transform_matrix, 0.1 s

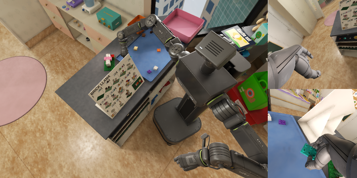R 271 -577 72, -14 10 -99, 54 84 1, 16, tips 14 18 91, 14 58 92, 5 37 55, -8 35 49, -18 34 45. L 382 298 361, 0 0 -100, -97 26 0, 30, tips 13 -10 104, 12 -69 105, 5 -37 63, -8 -34 55, -17 -32 50. Base. Camera 555 240 1157, -16 -42 -89, -89 45 -6
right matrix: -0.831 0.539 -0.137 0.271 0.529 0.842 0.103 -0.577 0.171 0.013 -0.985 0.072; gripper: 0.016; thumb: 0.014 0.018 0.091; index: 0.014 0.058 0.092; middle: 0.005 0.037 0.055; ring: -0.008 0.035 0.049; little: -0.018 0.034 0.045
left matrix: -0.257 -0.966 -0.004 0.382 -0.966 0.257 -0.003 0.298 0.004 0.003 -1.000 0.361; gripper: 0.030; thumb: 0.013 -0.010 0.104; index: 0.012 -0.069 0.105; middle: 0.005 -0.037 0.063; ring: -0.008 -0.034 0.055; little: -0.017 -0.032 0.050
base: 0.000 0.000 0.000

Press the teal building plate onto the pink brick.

right matrix: -0.580 0.810 -0.088 0.301 0.795 0.586 0.159 -0.621 0.180 0.022 -0.983 0.084; gripper: 0.002; thumb: 0.014 0.022 0.089; index: 0.015 0.052 0.089; middle: 0.005 0.038 0.054; ring: -0.008 0.036 0.047; little: -0.018 0.035 0.044
left matrix: -0.257 -0.966 -0.004 0.381 -0.966 0.257 -0.004 0.299 0.005 0.002 -1.000 0.361; thumb: 0.012 -0.010 0.105; ring: -0.008 -0.034 0.054
